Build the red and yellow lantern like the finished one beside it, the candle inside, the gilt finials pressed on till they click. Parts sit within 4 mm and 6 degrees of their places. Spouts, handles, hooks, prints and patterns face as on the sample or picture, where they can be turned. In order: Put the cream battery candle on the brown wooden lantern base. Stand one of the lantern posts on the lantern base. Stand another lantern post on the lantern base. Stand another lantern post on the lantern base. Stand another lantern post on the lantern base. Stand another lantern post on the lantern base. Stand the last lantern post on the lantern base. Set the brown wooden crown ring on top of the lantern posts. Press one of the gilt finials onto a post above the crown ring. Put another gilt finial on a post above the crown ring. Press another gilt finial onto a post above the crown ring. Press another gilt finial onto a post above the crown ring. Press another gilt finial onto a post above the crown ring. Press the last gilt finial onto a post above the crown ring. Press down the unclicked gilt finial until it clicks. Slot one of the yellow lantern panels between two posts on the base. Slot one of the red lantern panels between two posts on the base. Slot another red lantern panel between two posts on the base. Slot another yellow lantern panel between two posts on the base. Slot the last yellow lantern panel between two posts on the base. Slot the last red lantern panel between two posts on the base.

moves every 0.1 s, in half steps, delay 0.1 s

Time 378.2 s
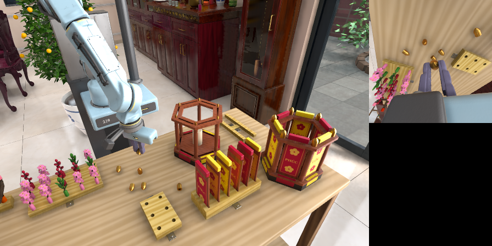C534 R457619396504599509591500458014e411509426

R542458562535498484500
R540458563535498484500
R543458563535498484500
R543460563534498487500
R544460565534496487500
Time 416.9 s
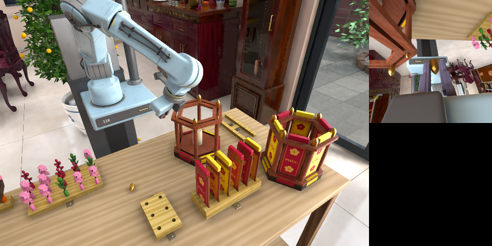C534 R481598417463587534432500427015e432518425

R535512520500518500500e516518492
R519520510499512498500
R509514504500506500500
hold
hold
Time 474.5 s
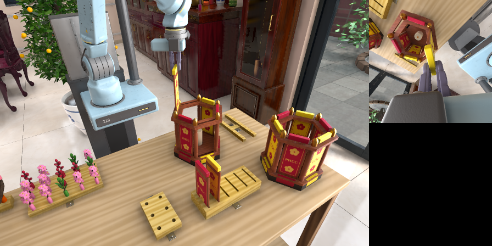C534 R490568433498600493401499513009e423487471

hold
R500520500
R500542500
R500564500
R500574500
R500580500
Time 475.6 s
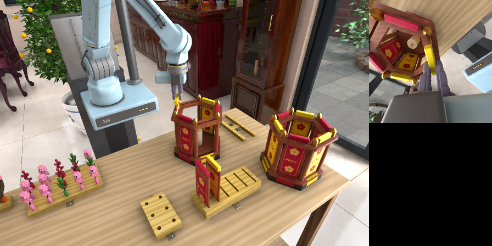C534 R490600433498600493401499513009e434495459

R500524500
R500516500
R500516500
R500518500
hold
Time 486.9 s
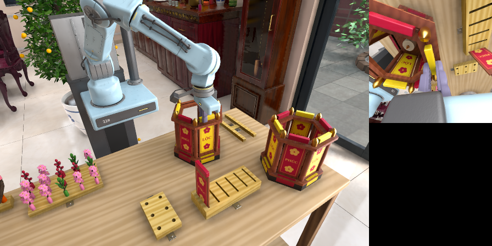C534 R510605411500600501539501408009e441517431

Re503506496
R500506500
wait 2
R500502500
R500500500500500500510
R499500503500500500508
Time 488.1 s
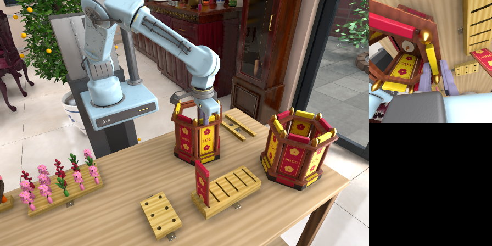C534 R510606411499600501539501408017e441517431

R499472503
R499458503500502500505
R498460496500510500500
R500466487500520500500
R500470475500528500500
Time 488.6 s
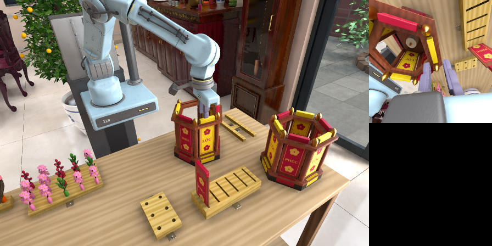C534 R510597410500600500531501405022e439513434

R498474467500532500500
R498478458500534500500
R497482456500534500500
R498486454500536500500
R497490452500536500500
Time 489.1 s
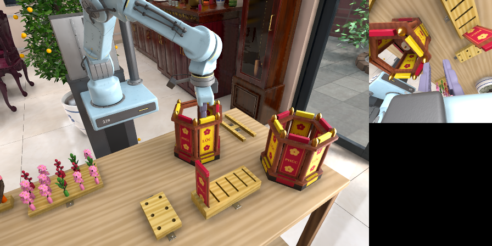C534 R509591399500600500500500400022e440514433

R496496450500536500500
R496498450500536500500
R497500452500534500500
R498504454500534500500
R497506452498534501500
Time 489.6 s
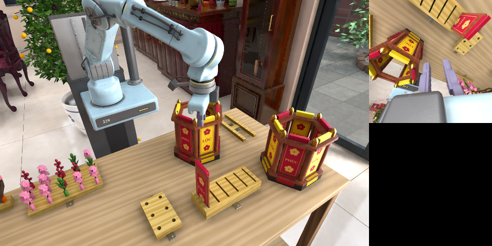C534 R508590386500600501466501406022e442519429

R498508454500534500500
R499510451500536500500
R497514452500536500500
R499516455500534500500
R496518454498534501500
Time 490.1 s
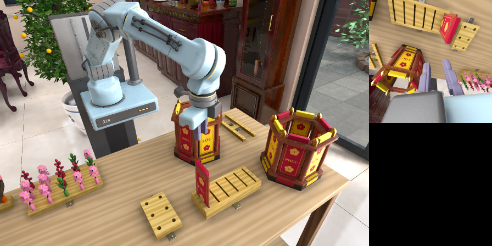C534 R508594373500600500437500423022e447528424

R497524456498534501500
R498528462500534500500
R499530469500532500500
R500528478500528500500
R499522489500520500500
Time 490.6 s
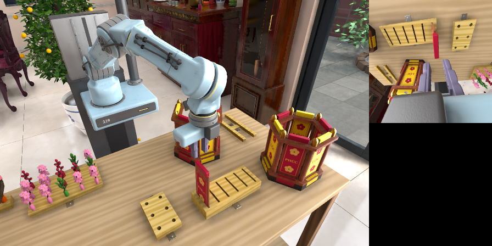C534 R507601363500600500416500445022e450538420

R500516496500512500500
R499508498
hold
hold
hold
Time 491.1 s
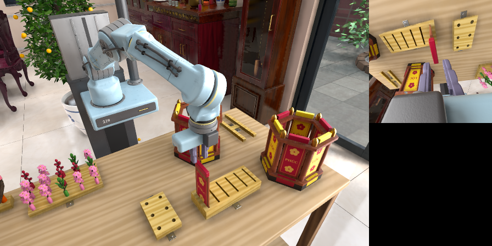C534 R507603363500600500413500450022e451539420

R500518500e494506492
R500534500502500499495
R499538498
R500530500
R497518499499500498500
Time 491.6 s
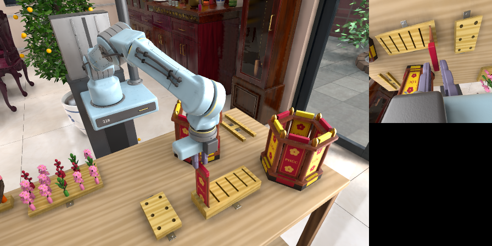C534 R507610363500600501414500450017e450542418

R494508497
R495502498
hold
hold
R500500500500500500482
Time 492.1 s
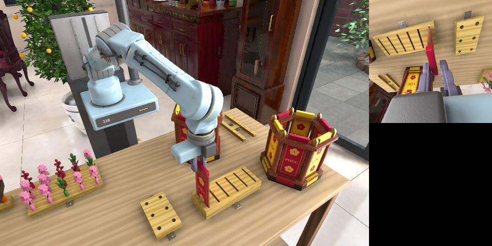C534 R506611362501600501414501450017e449541417

hold
hold
hold
hold
hold
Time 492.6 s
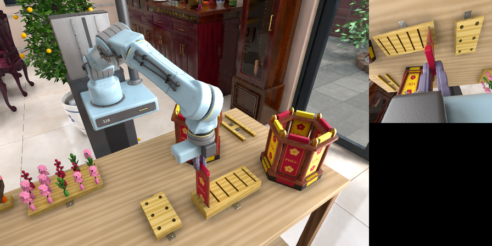C534 R506611362501600501414501450009e449541417

R500498500
R503494501
R503490501499500503500
R503480501
R501470502
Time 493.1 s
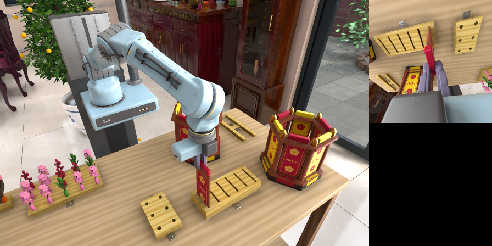C534 R507609362499600500414500450009e450541418

R500458500
R501450502
R497444508500490500500
R491442518500480500500
R486434530500472500500
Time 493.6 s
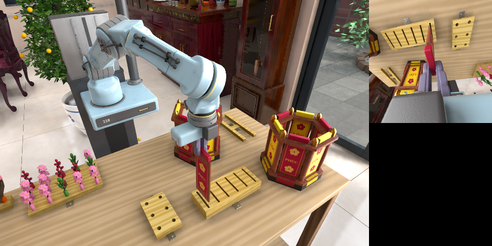C534 R506595364499600500417500444009e449534421

R484428542500466500500
R484428551500464500500
R484432556500466500500
R486434559500464500500
R486436564500464500500
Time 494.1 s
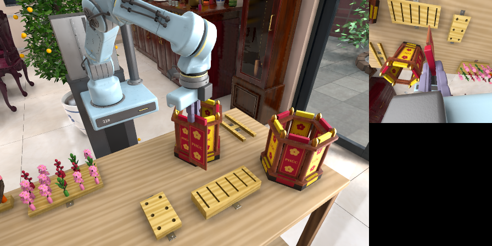C534 R502576378500600500440500420009e440516431

R488440567503466501500
R487444570503466501500e466450538
R488448572500466500500e465452541
R490452575500464500500
R492458579500464500500
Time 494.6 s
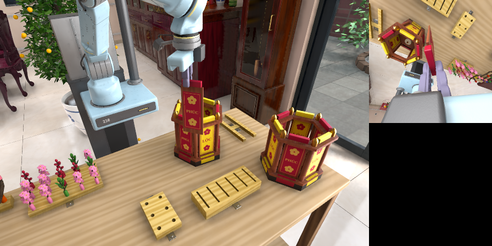C534 R499561398500600500470500405009e431502443

R493462581500466500500
R492468583500466500500
R495474584501466502500
R497480588503464501500
R497488588502466499500
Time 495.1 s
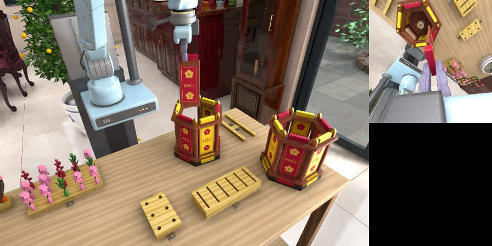C534 R497553421499600500504500400009e425492457

R497498588500466500500
R496506586500466500500
R499518575500470500500
R500528559500474500500
R501528536502480499500
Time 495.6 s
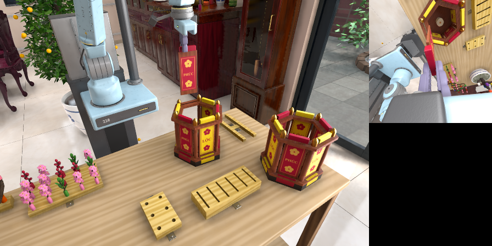C534 R496556442499600500533500406009e421488467

R500522518502488499500
R500512504500496500500
hold
hold
R500500500500500500500
hold
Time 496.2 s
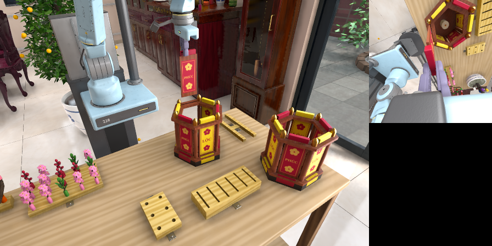C534 R496559445499600500538501408009e421488467

R499506498
R498514496
R498528496
R499538498
R500536500
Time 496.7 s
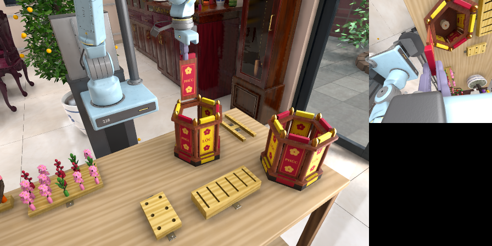C534 R496565444499600500538501408009e422488465

R501526502
hold
R500502500
hold
hold
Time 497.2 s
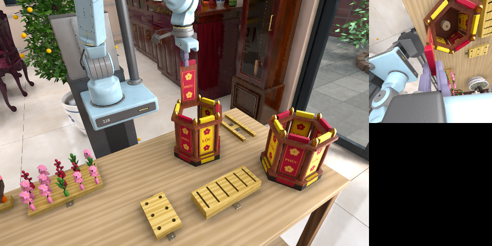C534 R496569444499600500538501408009e423489464

R500500500
R500512500
R500532500
R500552500e509512475
R500568500
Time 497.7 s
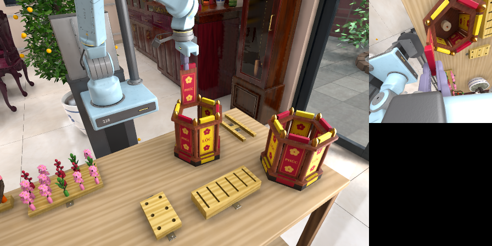C534 R496575445499600500538501408009e424490462

R500578500
R501582502
R500580500
R500576500
R500560500
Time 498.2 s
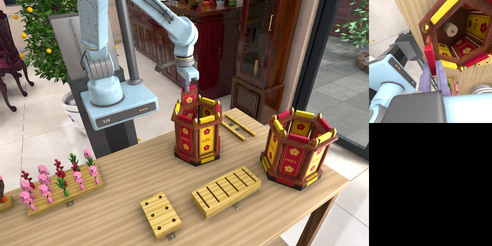C534 R496597445499600501539501408009e432497453

R498546501
R498530501
R500520500
R500516500
R500516500
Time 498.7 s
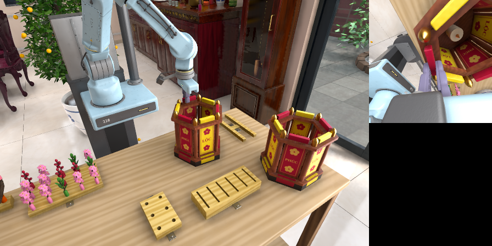C534 R496605445499600501539501408009e436500450

R500514500
hold
hold
R500502500
R500500500500500500510
R500500500500500500508
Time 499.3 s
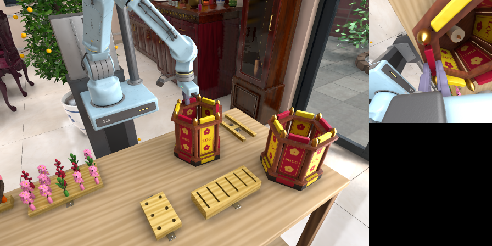C534 R496607445499600501539501408010e436500450

hold
hold
hold
R499496503
R498490505
R498472505
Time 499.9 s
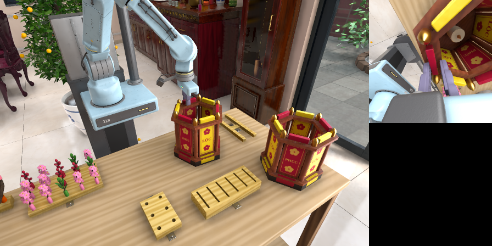C534 R495606445499600501539501408017e436500450

R499452503
R497426504
R495408507500500500540
R487410523500500500540
R480424535500498500540
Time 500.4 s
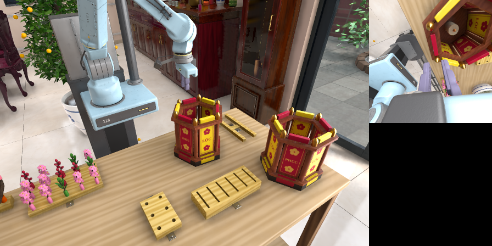C534 R494586448500600500538500408031e426492460

R478448536500498500540
R482470530500500500527
R491488516
hold
hold
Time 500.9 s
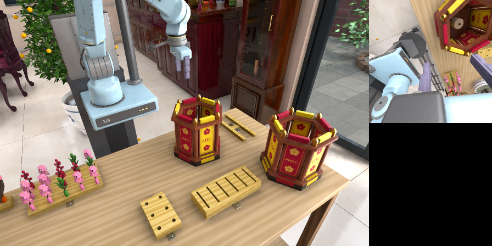C534 R490578454500600500539500408071e420487469

hold
hold
hold
hold
hold
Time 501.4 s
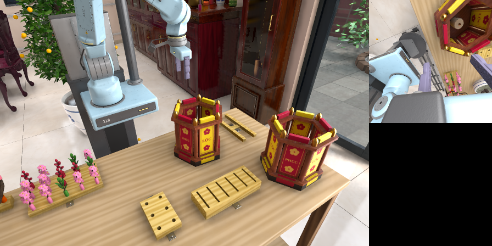C534 R490578454500600500539500408071e421487468

hold
hold
hold
hold
hold
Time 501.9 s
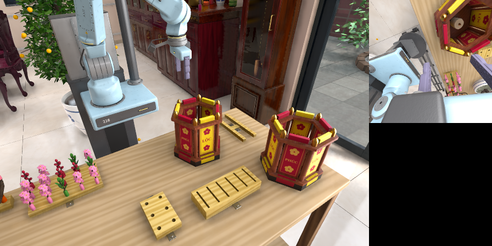C534 R490578454500600500539500408071e421487468

done
